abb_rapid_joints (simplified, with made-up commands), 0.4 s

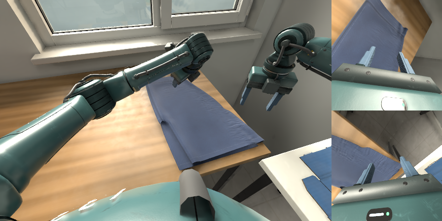R joints 84 44 -77 90 -95 100 58, 509 -238 858, 0 -2 -100, -23 -97 2, 72. L joints 73 4 -65 73 31 -99 -76, 614 24 861, 53 19 -82, 69 -67 29, 63. Torso joints 265. Base. Head 9 46. Camera 109 12 1194, 69 11 -72, 15 -99 0
T_ROB_R: MoveAbsJ [84.0,43.8,-76.6,89.7,-95.2,100.2,58.2], v10, fine, tool0;
T_ROB_R: g_MoveTo 71.9;
T_ROB_L: MoveAbsJ [72.6,3.5,-64.7,72.7,30.7,-98.9,-76.0], v10, fine, tool0;
T_ROB_L: g_MoveTo 62.7;
Set_torso [264.6];
Set_base [0.0,0.0,0.0];
Set_head [8.7,45.9];

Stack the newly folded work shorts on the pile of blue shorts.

T_ROB_R: MoveAbsJ [84.3,39.4,-76.4,85.2,-95.8,100.0,69.3], v80, fine, tool0;
T_ROB_R: g_MoveTo 74.9;
T_ROB_L: MoveAbsJ [69.8,5.0,-58.1,77.1,34.8,-107.2,-65.8], v100, fine, tool0;
T_ROB_L: g_MoveTo 66.7;
Set_base [0.1,-0.1,0.0];
Set_head [8.5,45.8];
